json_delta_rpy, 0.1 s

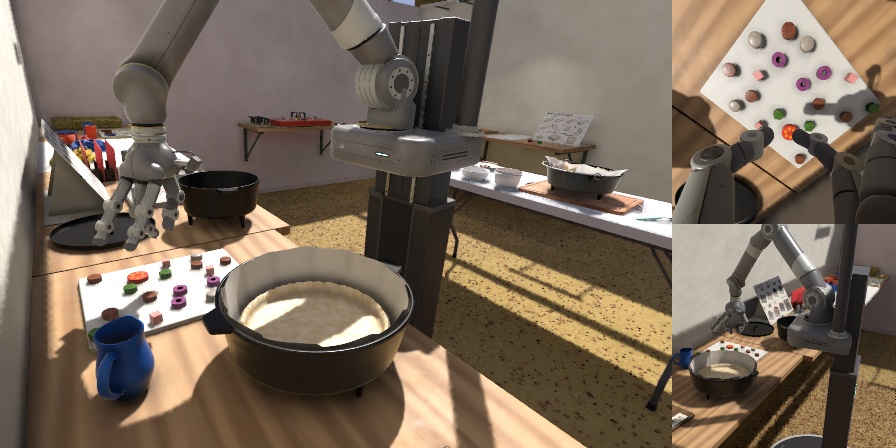R 550 -177 141, 1 1 -100, 84 54 1, 24, tips 0 -26 175, 30 120 161, 0 21 177, -30 123 158. Base. Camera 810 601 439, -66 -66 -35, -72 70 5

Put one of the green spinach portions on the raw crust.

{"arm": {"position": {"x": -1.6, "y": -2.7, "z": -15.9}, "rotation": {"roll": 0.0, "pitch": 0.0, "yaw": -0.5}, "grip": 0.18, "index": {"index_x": 0.0, "index_y": -2.1, "index_z": 1.9}}}
